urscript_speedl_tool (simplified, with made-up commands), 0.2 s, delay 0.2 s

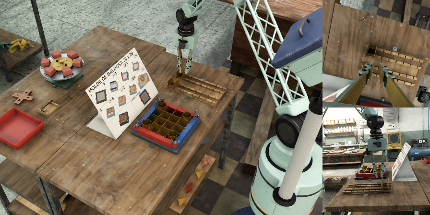R 127 1290 1717, 0 100 -2, 91 -1 -40, 20. Base. Camera 1403, 0 68 73, 100 0 0

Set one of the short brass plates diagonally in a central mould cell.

speedl(in_tool([0.042, -0.018, 0.025, 0.01, 0.03, 0.08]), a=5)
rq_move(226)
set_base([0.000, 0.000, 0.00])
